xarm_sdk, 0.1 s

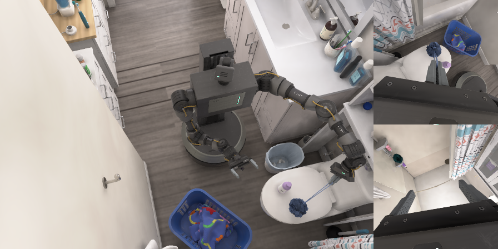R 549 -2 965, 75 16 65, -21 98 0, 110. L 711 441 914, 33 -41 -85, -66 -74 10, 3. Camera 854 -358 2559, -38 6 -92, 24 97 -4
right.set_servo_cartesian([548.6, -1.9, 965.2, 0.0, 49.8, 12.1])
right.set_gripper_position(847)
left.set_servo_cartesian([711.2, 441.0, 913.9, 173.2, -31.1, -38.0])
left.set_gripper_position(23)

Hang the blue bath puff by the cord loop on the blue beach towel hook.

right.set_servo_cartesian([548.5, -1.6, 965.3, 0.0, 49.8, 12.1])
left.set_servo_cartesian([704.9, 406.3, 949.7, 173.2, -31.1, -37.0])
left.set_gripper_position(0)
